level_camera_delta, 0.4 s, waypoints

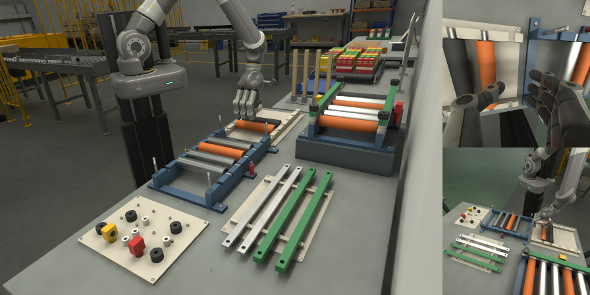R 84 432 1137, -14 97 -22, -52 -26 -81, 45, tips 0 -35 176, 30 33 178, 0 33 178, -30 33 178. Base. Camera 538, -4 45 89, 100 8 0

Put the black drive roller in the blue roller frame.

R562513605500500500499t500500500i500500500m500500500r500500500 B500500500
